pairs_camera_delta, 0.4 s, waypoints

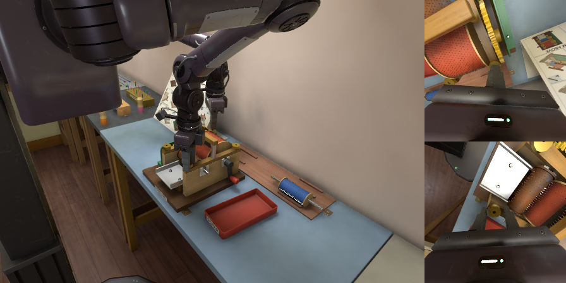R -71 66 782, -3 87 49, 27 -47 84, 37. L 4 -59 970, -4 87 49, -20 -49 85, 0. Base. Camera 1444, 4 -87 -49

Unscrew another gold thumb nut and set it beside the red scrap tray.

R: position x=-1 y=-1 z=-1 rotation rx=-1.3 ry=+28.9 rz=+16.5 | L: position x=-2 y=+0 z=-1 rotation rx=-1.4 ry=+30.1 rz=+17.2 | base forward=+0 left=+0 turn_left=+0.0
